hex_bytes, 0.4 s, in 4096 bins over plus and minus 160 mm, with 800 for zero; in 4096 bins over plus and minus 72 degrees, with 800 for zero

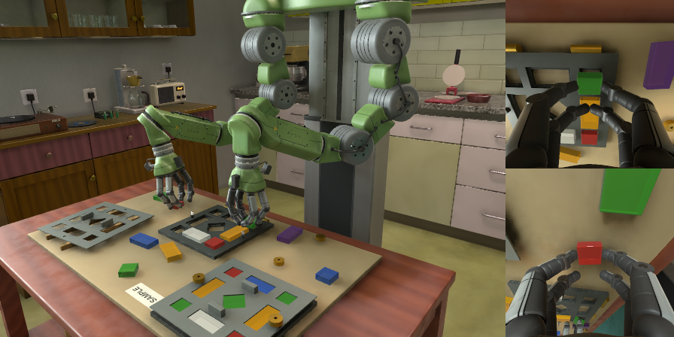R -237 448 1108, 23 97 -11, 45 0 89, 33, tips 18 -24 147, 18 25 147, -18 23 146, -18 -23 146. L -31 437 933, -5 100 1, 73 4 -68, 30, tips 18 22 146, 18 -23 147, -18 -7 142, -18 7 141. Base. Camera 480, -1 30 95, 100 3 0

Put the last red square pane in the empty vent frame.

7EA7FE7A1800800800E0D8008877CB80074C7C78007597C88008A77C8806804847800800800BCB8018A982A8007128448007C980A80082F806800800800
